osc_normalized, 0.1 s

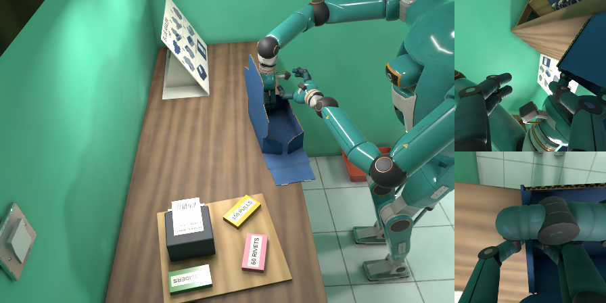R 563 -126 37, 0 -1 -100, -16 99 -1, 6, tips 0 -12 145, 12 11 145, -12 10 146. L 483 -148 121, 38 -92 -13, 79 39 -47, 60, tips 0 39 146, 12 -38 147, -12 -38 147. Base. Camera 694 1060 907, 2 -73 -68, -100 3 -6

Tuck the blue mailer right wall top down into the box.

[0.000, 0.000, 0.000, 0.000, 0.000, 0.000, 1.00, 0.000, 0.000, 0.000, 0.000, 0.000, 0.000, 0.000, 0.000, 0.000, 0.004, 0.025, -0.037, 0.000, 0.001, -0.027, 0.05, 0.000, 0.000, 0.000, 0.000, 0.000, 0.000, 0.000, 0.000, 0.000, 0.000, 0.000, 0.000]
